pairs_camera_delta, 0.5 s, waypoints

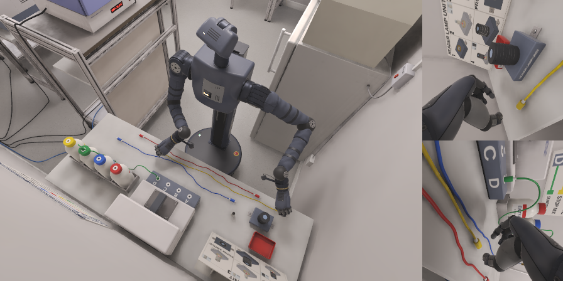R -317 57 1339, -65 6 75, -45 77 -45, 21, tips 15 22 124, 15 72 125, 7 44 74, -10 40 66, -21 39 59. L 396 373 1154, 53 67 53, 44 -75 50, 21, tips 15 -22 124, 15 -72 126, 6 -43 74, -10 -40 66, -21 -39 59. Base. Camera 2060, 5 -48 -87

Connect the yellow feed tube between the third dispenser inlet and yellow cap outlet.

R: position x=-1 y=+3 z=+8 rotation rx=-0.1 ry=+0.0 rz=-0.1 grip=-1 thumb thumb_x=+0 thumb_y=+0 thumb_z=+0 index index_x=+0 index_y=+0 index_z=+0 middle middle_x=+0 middle_y=+0 middle_z=+0 ring ring_x=+0 ring_y=+0 ring_z=-1 little little_x=+0 little_y=+0 little_z=+0 | L: position x=+5 y=+24 z=+44 rotation rx=+1.9 ry=+2.0 rz=-1.0 thumb thumb_x=+0 thumb_y=+0 thumb_z=+1 index index_x=+0 index_y=+0 index_z=+0 middle middle_x=+0 middle_y=-1 middle_z=+0 ring ring_x=+0 ring_y=+0 ring_z=+0 little little_x=+0 little_y=-1 little_z=+1 | base forward=+0 left=+0 turn_left=+0.0
